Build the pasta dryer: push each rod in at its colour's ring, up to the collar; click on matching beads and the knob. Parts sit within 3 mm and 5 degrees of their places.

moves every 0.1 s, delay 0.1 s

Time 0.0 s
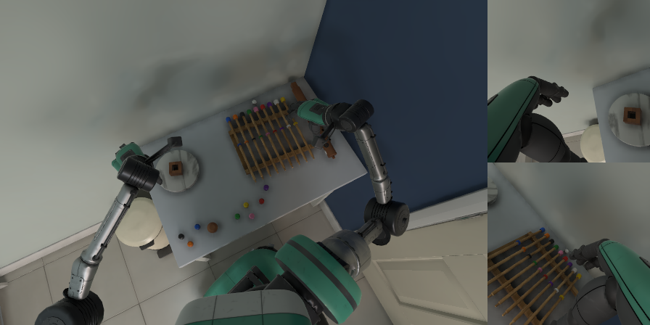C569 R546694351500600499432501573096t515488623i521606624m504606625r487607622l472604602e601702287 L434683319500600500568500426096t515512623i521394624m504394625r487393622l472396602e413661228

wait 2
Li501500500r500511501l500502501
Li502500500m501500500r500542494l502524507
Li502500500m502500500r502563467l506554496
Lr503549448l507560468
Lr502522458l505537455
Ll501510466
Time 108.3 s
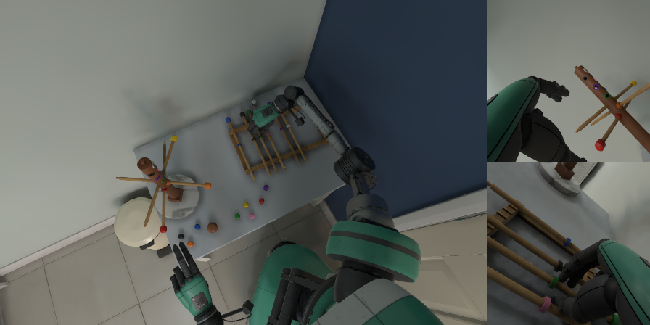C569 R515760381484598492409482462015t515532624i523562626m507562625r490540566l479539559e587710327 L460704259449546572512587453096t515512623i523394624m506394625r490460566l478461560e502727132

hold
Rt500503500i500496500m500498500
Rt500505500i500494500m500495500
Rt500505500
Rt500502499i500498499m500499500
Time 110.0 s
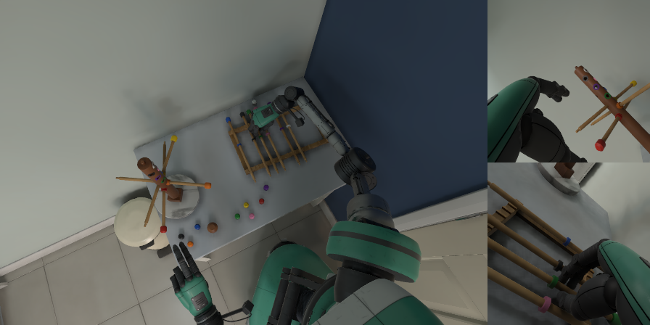C569 R515760381484598493409483463007t515536624i524557626m507558624r490542561l479539556e587711327 L460704259449546572512587453096t515512623i523394624m506394625r490460566l478461560e502727132

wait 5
R500495500
R500489500
R500478500
R500471500
R500478500
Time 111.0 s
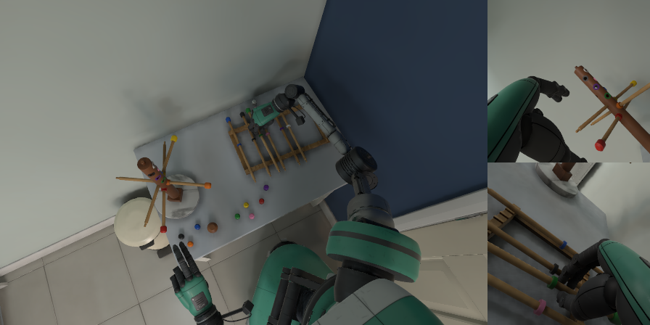C569 R515755381484598493409483463007t515536624i524557626m507559624r491542561l480539556e588710327 L460704259449546572512587453096t515512623i523394624m506394625r490460566l478461560e502727132

hold
hold
hold
hold
R495495492495505495500
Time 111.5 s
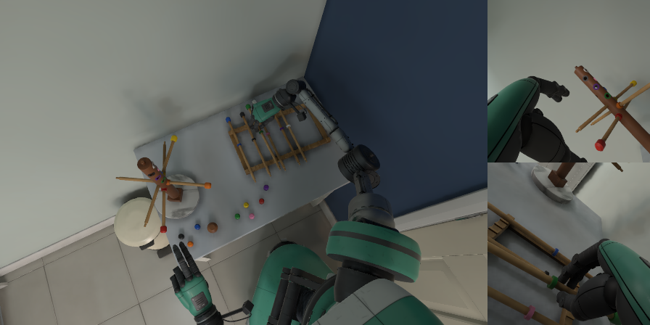C569 R515750381484599493409483463007t515536624i524557626m507559624r491542561l480539556e589708328 L460704259449546572512587453096t515512623i523394624m506394625r490460566l478461560e502727132

R490491485491510490500
R488488483491512488500
R488488483491513489500e503492504
R488488483490513489500
R489488484490513489500
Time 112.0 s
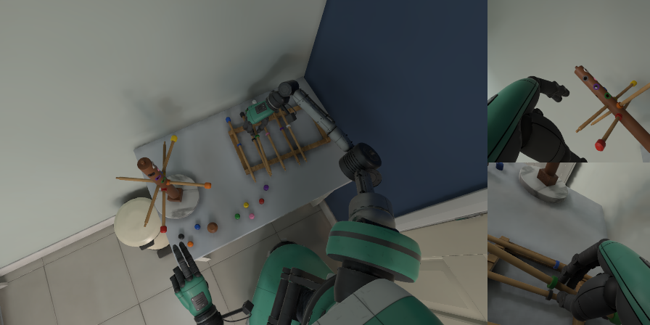C569 R511745374498598482402494480007t515536624i524557626m507559624r491542561l480539556e590706329 L460704259449546572512587453096t515512623i523394624m506394625r490460566l478461560e502727132

R490487484490513489500
R490486484490514490500
R490486483491514490500
R491486484491514489500
R492485484490514489500
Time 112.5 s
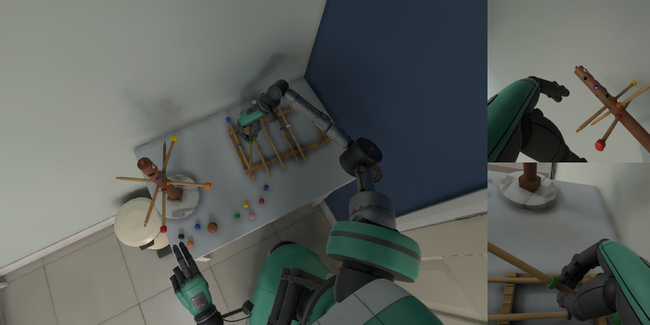C569 R506739365511593464401513504007t515536624i524557626m507559624r491542561l480539556e589702331 L460704259449546572512587453096t515512623i523394624m506394625r490460566l478461560e502727132

R492485484490514490500
R492485483491514490500
R493486483491514490500
R494486482490514490500
R494485482490514490500
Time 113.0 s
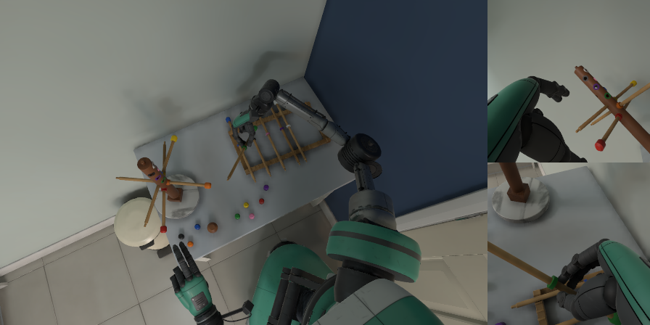C569 R502731356516582446409534525007t515536624i524557626m507559624r491542561l480539556e587699333 L460704259449546572512587453096t515512623i523394624m506394625r490460566l478461560e502727132

R494485482490514490500
R495485482491514490500
R496486481491514490500
R495485481490514490500
R496486480490514490500
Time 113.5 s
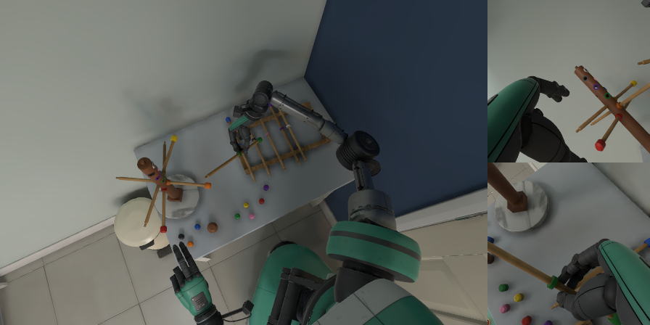C569 R500723345514569429426555539007t515536624i524557626m507559624r491542561l480539556e585697334 L460704259449546572512587453096t515512623i523394624m506394625r490460566l478461560e502727132

R496486480490514491500
R496487479490514491500
R496487478490514490500e501496502
R497487477490514490500e502495502
R497488477490514490500e502498500
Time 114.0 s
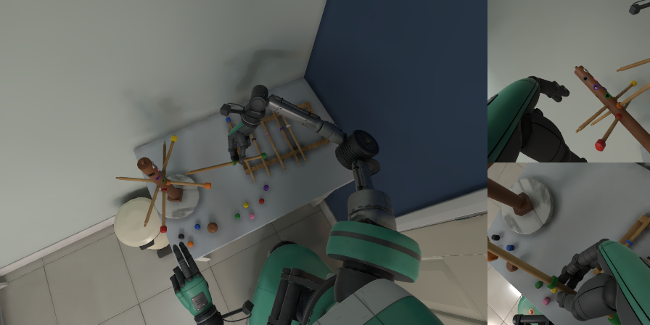C569 R497716335505555417446572544007t515536624i524557626m507559624r491542561l480539556e585696335 L460704259449546572512587453096t515512623i523394624m506394625r490460566l478461560e502727132

R497488476490514491500e502500499
R498489474490514491500e503501499
R498490473490514491500
R497490473490514490500
R497491472490514490500
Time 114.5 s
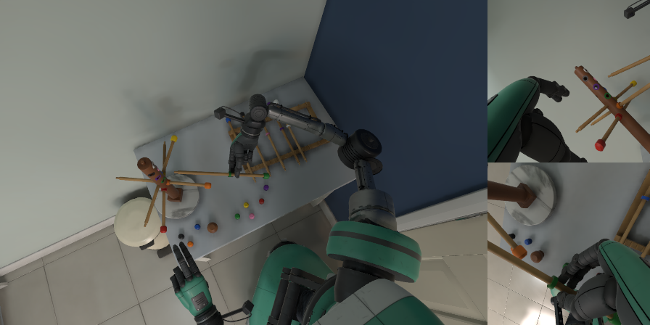C569 R495709322491540409471586541007t515536624i524557626m507559624r491542561l480539556e586695335 L460704259449546572512587453096t515512623i523394624m506394625r490460566l478461560e502727132

R498492470489514491500
R498493468489514491500
R498493468489514490500
R498494466490514490500
R497496467490513491500
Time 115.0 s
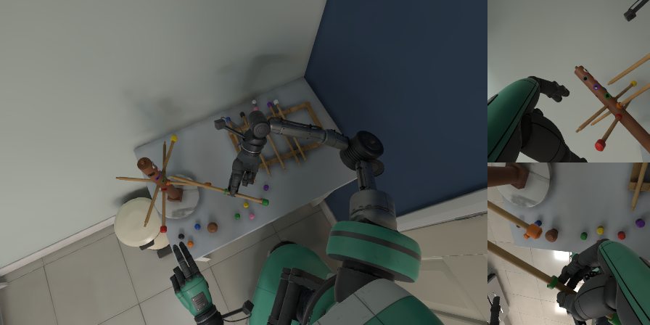C569 R493704304470525408498596526007t515536624i524557626m507559624r491542561l480539556e588696334 L460704259449546572512587453096t515512623i523394624m506394625r490460566l478461560e502727132

R490497478492510493500
R485499491495506496500
R488499498
hold
hold
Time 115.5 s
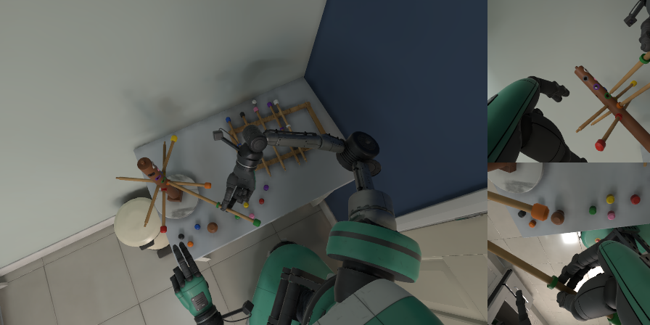C569 R487703295459518411512598515007t515536624i524557626m507559624r491542561l480539556e585697334 L460704259449546572512587453096t515512623i523394624m506394625r490460566l478461560e502727132

hold
R499499501500500499500
R497498502499500498500
R494498504
R492500504
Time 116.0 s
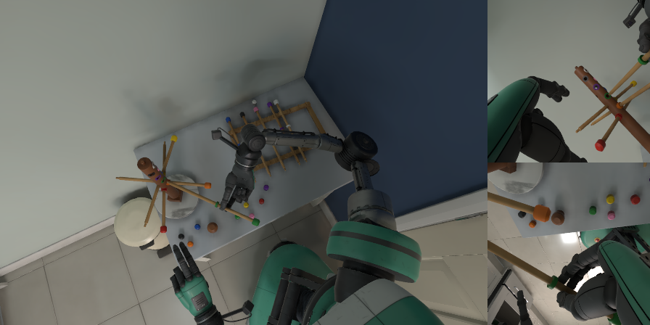C569 R487703295459518411513598514007t515536624i524557626m507559624r491542561l480539556e584698334 L460704259449546572512587453096t515512623i523394624m506394625r490460566l478461560e502727132

R491500504
R490500504
R490499504
R490499504
R494500503
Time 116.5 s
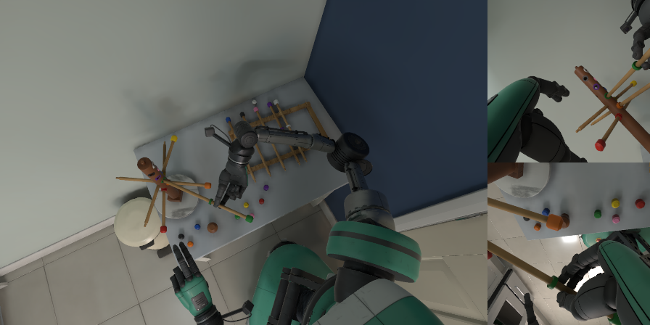C569 R482703297459518411513598514007t515536624i524557626m507559624r491542561l480539556e578699334 L460704259449546572512587453096t515512623i523394624m506394625r490460566l478461560e502727132

hold
hold
hold
hold
R489499505
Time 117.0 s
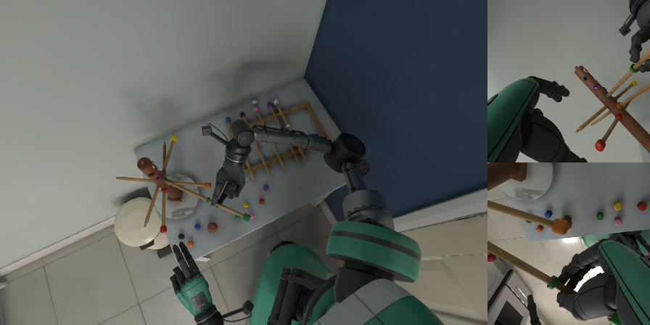C569 R480703298459518411513598514007t515536624i524557626m507559624r491542561l480539556e576699334 L460704259449546572512587453096t515512623i523394624m506394625r490460566l478461560e502727132

R477500510
R471500512
R471501513
R472500513
R472500512
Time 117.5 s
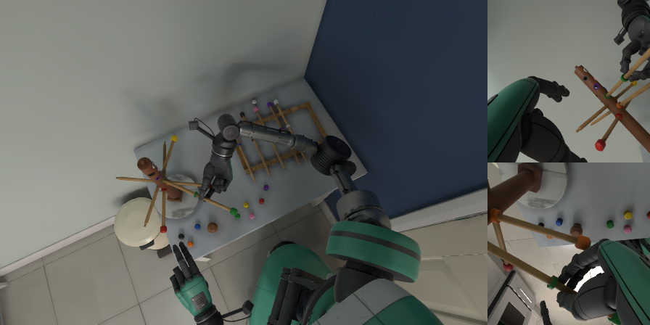C569 R470703303459518410514598514007t515536624i524557626m507559624r491542561l480539556e565701332 L460704259449546572512587453096t515512623i523394624m506394625r490460566l478461560e502727132

R472500512
R472500512
R472500513
R473501512
R477501510l500500499
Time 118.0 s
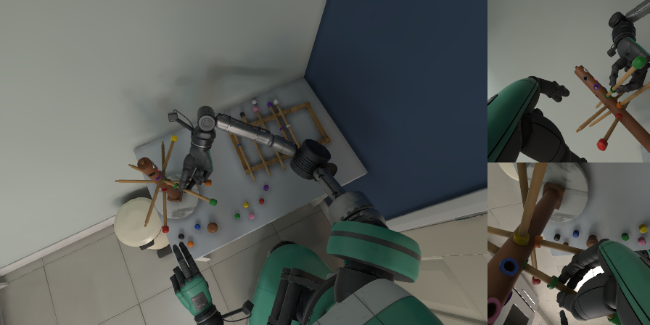C569 R455703310459518410513598513007t515536624i524557626m507558624r491542561l480539556e548699328 L460704259449546572512587453096t515512623i523394624m506394625r490460566l478461560e502727132

R482500508
R490499505
R497499501
Rl500499500
hold
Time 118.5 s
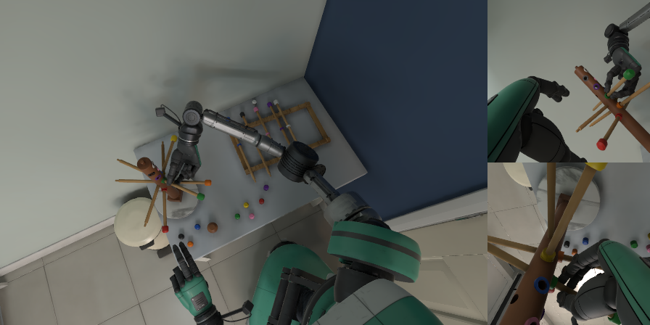C569 R447703313459518410513598513007t515536624i524557626m507559624r491542561l479538555e540695326 L460704259449546572512587453096t515512623i523394624m506394625r490460566l478461560e502727132

Rt500503499
Rt500501500i500499500m500499500l500501500
Rt500499500i500501500m500501500
Rt500499500i500501500m500502500
Rt500498500i500502500m500502500
Rt500497500i500503500m500503500
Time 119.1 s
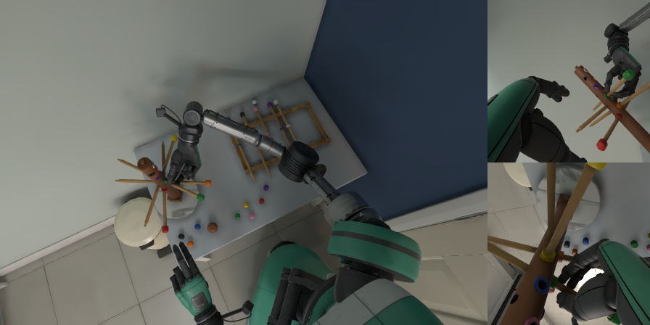C569 R447703313459518411513598513009t514535624i524558626m507560625r490542561l479539555e540695326 L460704259449546572512587453096t515512623i523394624m506394625r490460566l478461560e502727132

Rm500501500
Ri500503500r500500501l500500501
Rr500500502l500500502
Rr500498503l500500503
Rt501499500m500501501r500498503l500501503
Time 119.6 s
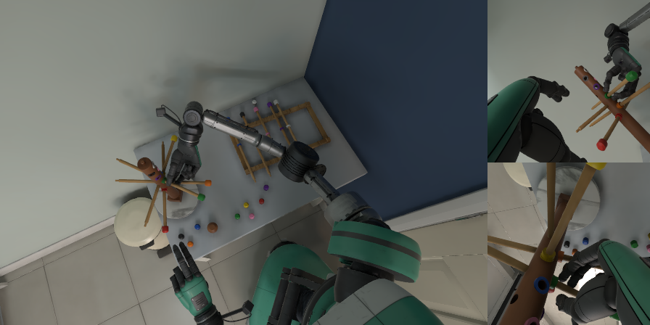C569 R447703313459518411513598513015t514532624i524562626m507562625r491542562l479539556e540695326 L460704259449546572512587453096t515512623i523394624m506394625r490460566l478461560e502727132

Rr500499503l501500502
Rl500500502
R501499501i500499500m500499500l500500501
R506498508
R512496516501499501500
R519495520504494507500
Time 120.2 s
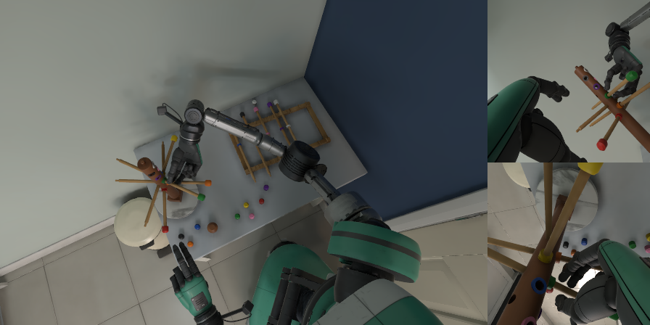C569 R448703315459518411513598513016t515531624i524562626m507562625r491540565l479539559e541695326 L460704259449546572512587453096t515512623i523394624m506394625r490460566l478461560e502727132

R523495520507489513500
R524497519509486516500
R524499517511485516500
R523501515511485516500
R522503514512484516500
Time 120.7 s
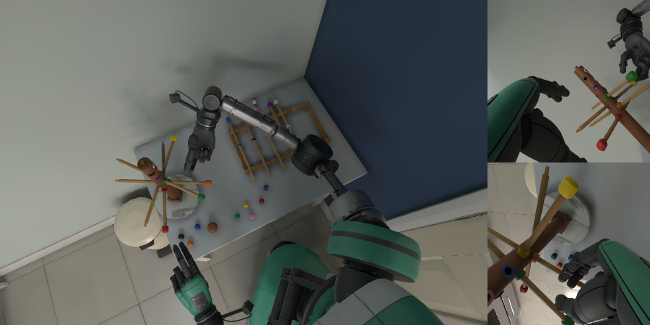C569 R461701325474524406485595528015t515531624i524562626m507561625r491540565l479539559e550695331 L460704259449546572512587453096t515512623i523394624m506394625r490460566l478461560e502727132

R521505514512483516500
R520506514512483515500
R519508514512484515500
R519510513513484515500
R518512513513483514500
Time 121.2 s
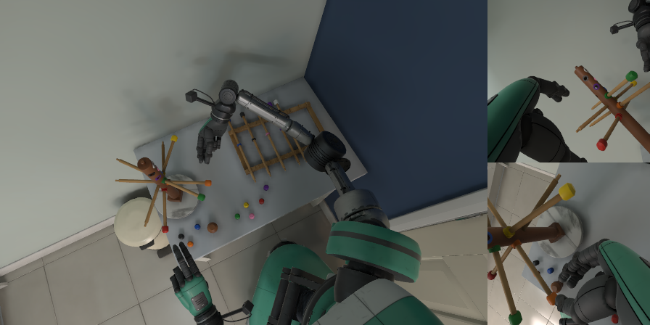C569 R473706333493539408450578537015t515531624i524562626m507561625r491540565l479539559e561696334 L460704259449546572512587453096t515512623i523394624m506394625r490460566l478461560e502727132

R517512513513483513500
R516513514514483513500
R516515514514483513500
R515516514514482513500
R514517515514482512500
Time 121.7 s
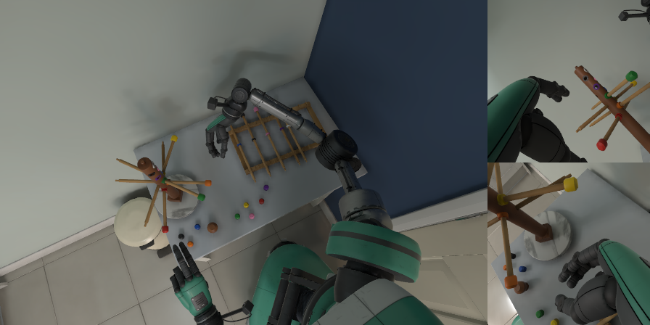C569 R482714340508561421422554533015t515531624i524562626m507561625r491540565l479539559e569696335 L460704259449546572512587453096t515512623i523394624m506394625r490460566l478461560e502727132

R512517516514482512500
R511518516514483511500
R511518516515483511500e512499501
R510518517515482511500e512498501
R509518517515482511500
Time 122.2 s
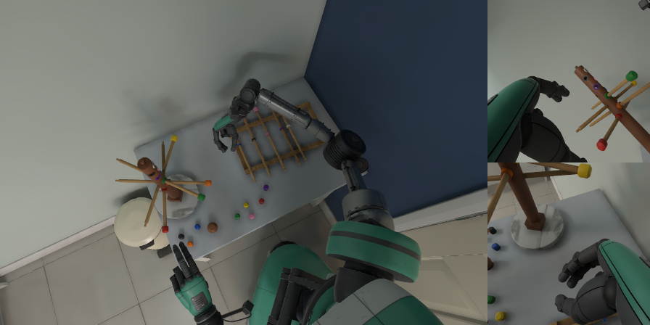C569 R488724350515581444405529515015t515531624i524562626m507561625r491540565l479539559e575696335 L460704259449546572512587453096t515512623i523394624m506394625r490460566l478461560e502727132

R509519518515482511500
R508519519515482510500
R507519520515482510500
R506518521516482510500
R506518522516482510500
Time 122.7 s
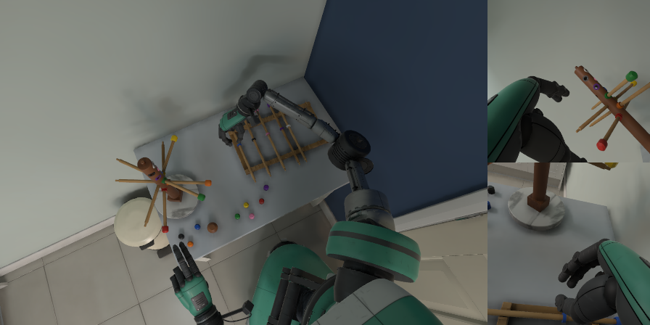C569 R492735361512595473401509488015t515531624i524562626m507561625r491540565l479539559e579697335 L460704259449546572512587453096t515512623i523394624m506394625r490460566l478461560e502727132

R505518522516482510500
R504519521515483509500
R503521515511488506500
R502521509506494504500
R501514503
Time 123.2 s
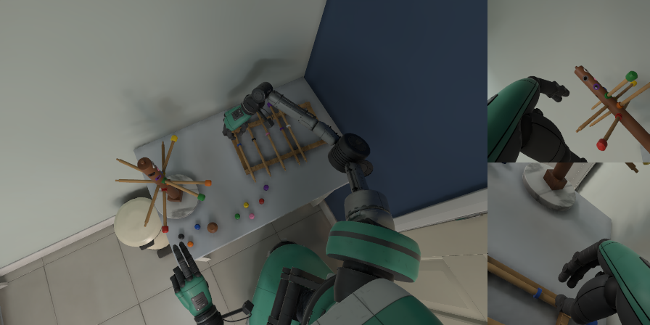C569 R494745372501600498407501462015t515531624i524562626m507561625r491540565l479539559e580700334 L460704259449546572512587453096t515512623i523394624m506394625r490460566l478461560e502727132

hold
hold
R500499500
R500502500
R499512500
R499523500
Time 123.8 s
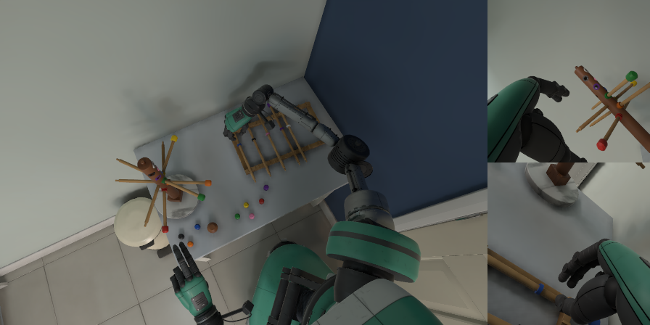C569 R494748372500600499408500462015t515531624i524562626m507561625r491540565l479539559e580701333 L460704259449546572512587453096t515512623i523394624m506394625r490460566l478461560e502727132

R500528500500500499500
R500525500
R500515500
hold
hold
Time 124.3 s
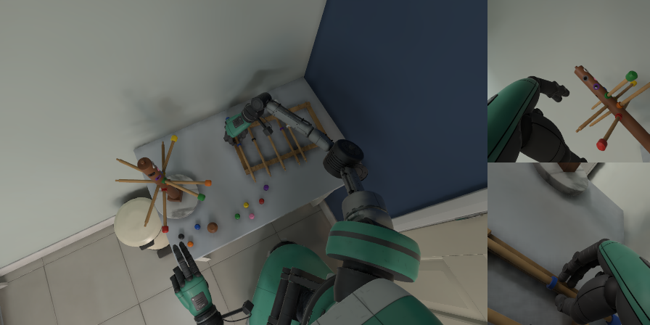C569 R494759372501600499408501462015t515531624i524562626m507561625r491540565l479539559e577705331 L460704259449546572512587453096t515512623i523394624m506394625r490460566l478461560e502727132

hold
hold
Rt500502500i500496500m500497500
Rt500504500i500494500m500495500
Rt500504500m500495500
Rt500504500
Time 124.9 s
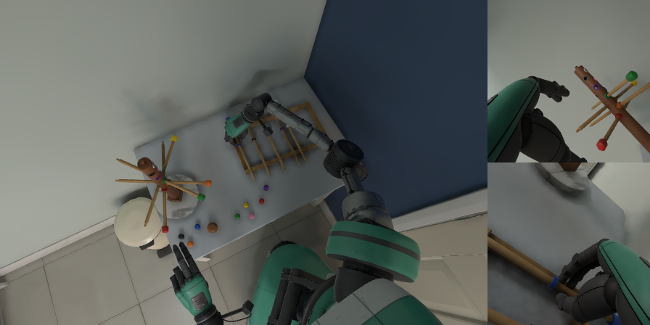C569 R494760372501600499408501462009t515534624i524558626m507558625r491540565l479539559e577706331 L460704259449546572512587453096t515512623i523394624m506394625r490460566l478461560e502727132

Rt500502499i500498499
Rt500504499i499497499m499498499r499500498l500501498
Rt500505499i499496499m499497499l501500497
Rr500500497l501500497
Rl500501498
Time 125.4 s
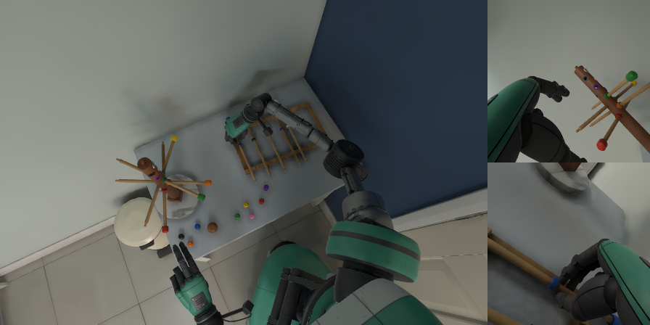C569 R494760372501600499408501462007t515535624i523556626m506556626r490540564l479539557e577705331 L460704259449546572512587453096t515512623i523394624m506394625r490460566l478461560e502727132

Rr500501498
hold
Ri500497499r500501499l501499500
hold
hold
hold
Rl501499500
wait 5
R500495500
R500489500
R500478500
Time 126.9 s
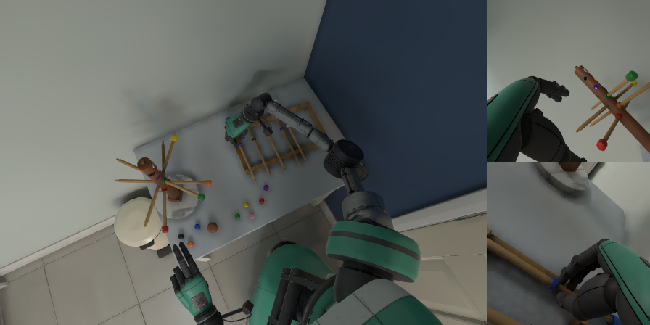C569 R494759372501600499408501462006t515534625i524556626m506556626r490541561l479538556e577705331 L460704259449546572512587453096t515512623i523394624m506394625r490460566l478461560e502727132

R500471500
R500478500
hold
hold
R500500500
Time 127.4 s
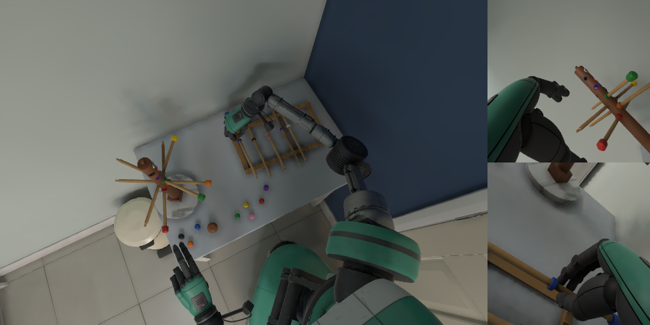C569 R494749372501600499408501462006t515534625i524556626m506556626r490541561l479538556e579702333 L460704259449546572512587453096t515512623i523394624m506394625r490460566l478461560e502727132

R499497500500501501500
R494485498500508502500
R488472496500515503500
R485465495500518503500e513486505
R484464495500518503500
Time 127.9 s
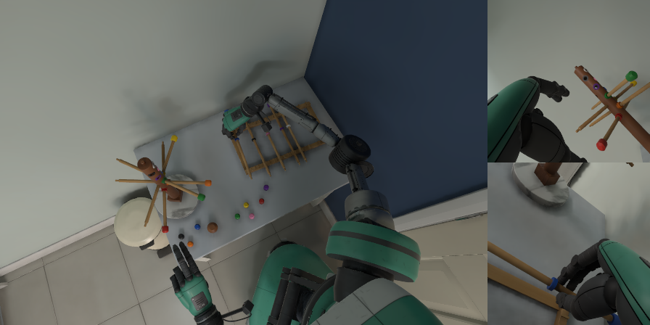C569 R491744372499600499404499472006t515534625i524556626m506556626r490541561l479538556e581701333 L460704259449546572512587453096t515512623i523394624m506394625r490460566l478461560e502727132

R484465495500518503500
R484465495500519504500
R484464495500519504500
R484464495500519504500
R484465496500519503500
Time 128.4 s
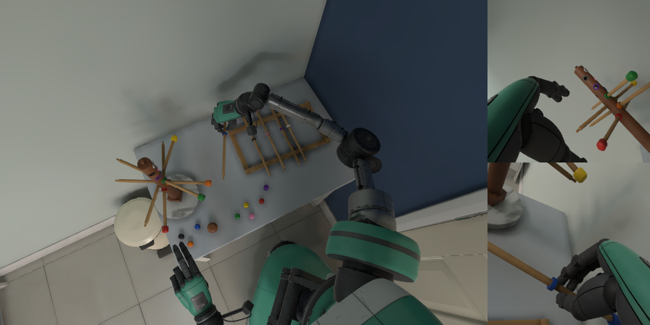C569 R483725369493600501400493506006t515534625i524556626m506556626r490541561l479538556e585694335 L460704259449546572512587453096t515512623i523394624m506394625r490460566l478461560e502727132

R484465495500519503500
R484465495500518504500
R484465495500518504500
R484465495500519503500
R484466494500518503500
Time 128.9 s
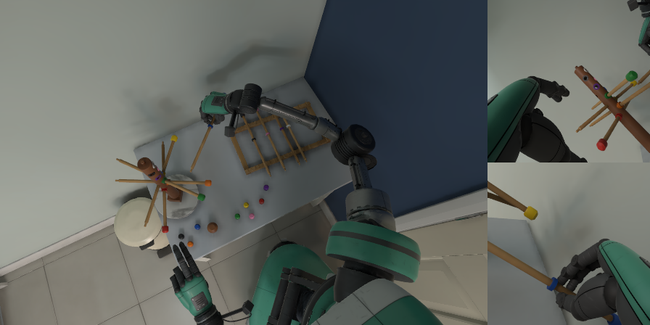C569 R474707367488599505409487539006t515534625i524556626m506556626r490541561l479538556e579691337 L460704259449546572512587453096t515512623i523394624m506394625r490460566l478461560e502727132

R485476489501513502500
R486487485501507501500
R491495489
R497498496
hold
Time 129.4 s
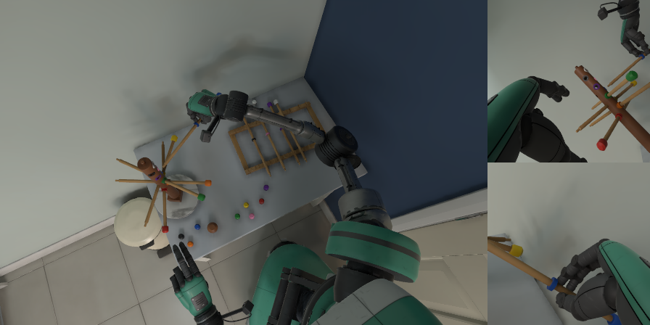C569 R467696362487599508419484557006t515534625i524556626m506556626r490541561l479538556e568692336 L460704259449546572512587453096t515512623i523394624m506394625r490460566l478461560e502727132

hold
R500500498
R498499496
R497499494
R495499492
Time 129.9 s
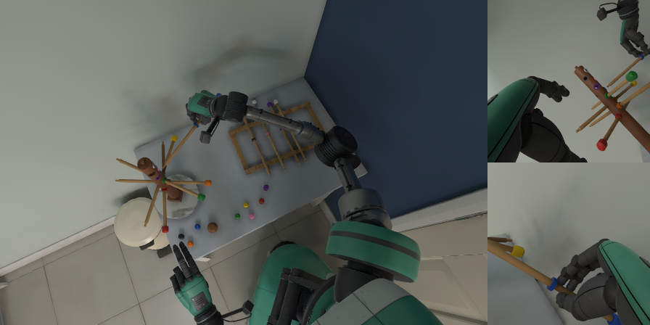C569 R466696362487599508419484557006t515534625i524556626m506556626r490541561l479538556e568692336 L460704259449546572512587453096t515512623i523394624m506394625r490460566l478461560e502727132

R494500491
R494499491
R495499491
R495500491
R496500494
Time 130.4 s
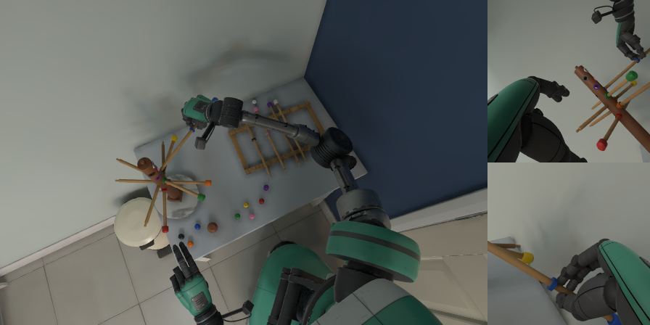C569 R464696357487599508419484557006t515534625i524556626m506556626r490541561l479538556e565693335 L460704259449546572512587453096t515512623i523394624m506394625r490460566l478461560e502727132

hold
hold
hold
R494500490
R487500479
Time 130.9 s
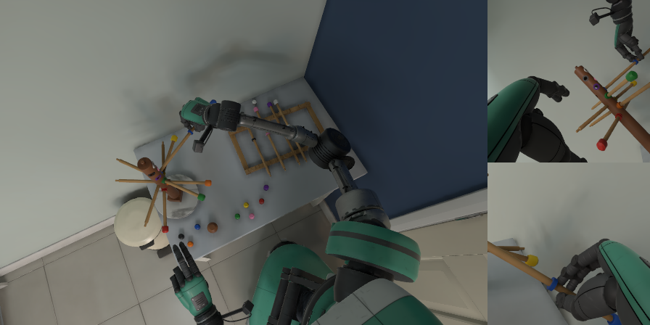C569 R462696356487599508419484557006t515534625i524556626m506556626r490541561l479538556e563694335 L460704259449546572512587453096t515512623i523394624m506394625r490460566l478461560e502727132

R483500473
R482500473
R483500474
R484499474
R484500474
